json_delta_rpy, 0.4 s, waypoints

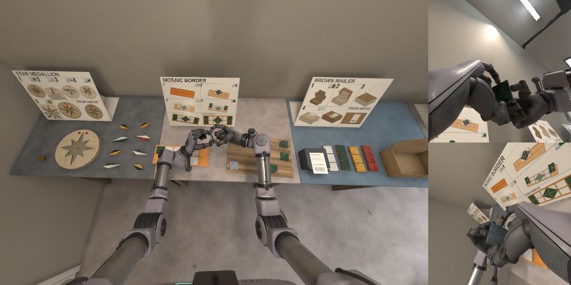R 500 0 244, -26 97 0, 89 24 -38, 26, tips 15 19 109, 23 75 110, 5 45 63, -12 43 56, -28 40 51. L 505 -2 244, 28 -96 4, -34 -14 -93, 26, tips 15 -18 109, 23 -74 109, 5 -44 70, -11 -40 62, -27 -38 57. Base. Head -2 68. Camera 217 -2 881, 37 -1 -93, -3 -100 0

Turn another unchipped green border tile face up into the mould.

{"right": {"position": {"x": 0.0, "y": 1.0, "z": -2.0}, "thumb": {"thumb_x": 0.0, "thumb_y": -1.0, "thumb_z": 0.0}, "index": {"index_x": 0.0, "index_y": 1.0, "index_z": 0.0}, "middle": {"middle_x": 0.0, "middle_y": 0.1, "middle_z": 0.8}, "ring": {"ring_x": 0.1, "ring_y": 0.1, "ring_z": 0.8}, "little": {"little_x": 0.3, "little_y": -0.4, "little_z": 0.4}}, "left": {"position": {"x": -0.1, "y": -1.0, "z": -1.0}, "rotation": {"roll": 0.0, "pitch": 0.0, "yaw": -0.1}, "grip": 0.12, "thumb": {"thumb_x": 1.1, "thumb_y": -7.1, "thumb_z": -2.0}, "index": {"index_x": 0.0, "index_y": 5.9, "index_z": -2.0}, "middle": {"middle_x": 0.0, "middle_y": 0.0, "middle_z": -3.3}, "ring": {"ring_x": 0.0, "ring_y": -1.0, "ring_z": -2.2}, "little": {"little_x": -0.2, "little_y": -0.7, "little_z": -2.9}}}
